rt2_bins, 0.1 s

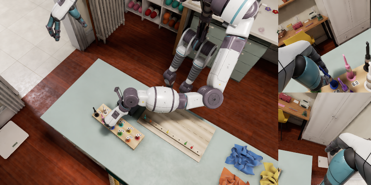R 749 -291 586, 0 0 -100, 98 -20 0, 119, tips 21 -13 152, 30 130 154, 6 130 155. L 842 18 117, 8 -13 -99, -99 -10 -7, 0, tips 21 -45 153, 26 -71 155, 9 -56 78. Base. Camera 1027 415 1242, -35 -33 -87, -70 72 1

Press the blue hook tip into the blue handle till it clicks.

0 128 128 128 128 128 128 0 128 128 128 128 128 128 128 128 128 128 128 128 128 128 128 255 128 128 128 128 128 128 128 128 128 128 128 128
